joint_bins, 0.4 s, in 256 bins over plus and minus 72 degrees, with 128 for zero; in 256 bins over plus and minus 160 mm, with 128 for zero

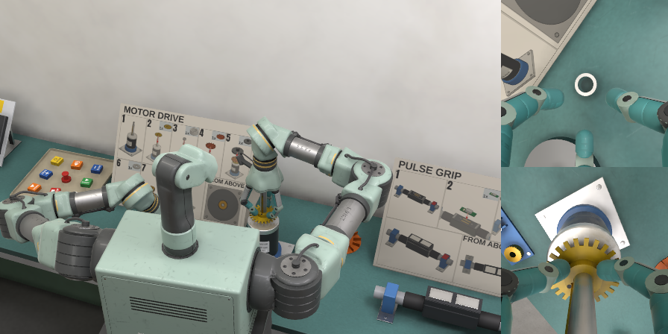R joints 88 22 -84 98 -130 116 -79, 494 -64 976, 0 1 -100, 43 -90 -1, 28, tips 0 -23 145, 19 10 145, -19 10 145. L joints 53 52 -68 126 -159 85 -75, 490 181 882, 48 -25 -84, -51 -86 -3, 44, tips 0 30 147, 26 -15 147, -26 -15 147. Torso joints 377. Base. Camera -916 -349 2258, 76 17 -62, 22 -98 -1

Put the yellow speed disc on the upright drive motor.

135 128 129 127 133 133 125 60 128 118 131 139 134 132 117 134 132 128 128 128 128 128 128 128 79 128 128 128 128 128 128 128 128 128 128 128 128 128
